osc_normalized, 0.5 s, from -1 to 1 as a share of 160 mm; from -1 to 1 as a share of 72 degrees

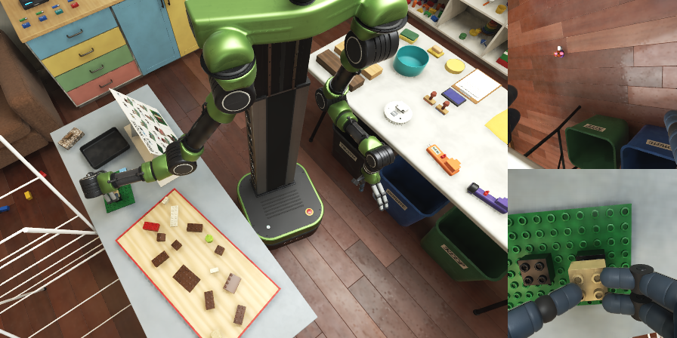R -52 -782 841, -2 0 -100, 100 5 -2, 14, tips 0 -17 129, 12 15 131, -12 15 131. L 369 235 873, 55 3 -84, -83 -4 -55, 126, tips 0 75 145, 12 -74 147, -12 -73 147. Base. Camera 709 -360 2107, -46 13 -88, 34 94 -3

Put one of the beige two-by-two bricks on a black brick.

[0.004, 0.000, -0.013, 0.000, 0.000, 0.000, 1.00, 0.000, 0.000, 0.000, 0.000, 0.000, 0.000, 0.000, 0.000, 0.000, 0.000, 0.000, 0.000, 0.000, 0.000, 0.000, -1.00, 0.000, 0.000, 0.000, 0.000, 0.000, 0.000, 0.000, 0.000, 0.000, 0.000, 0.000, 0.000]
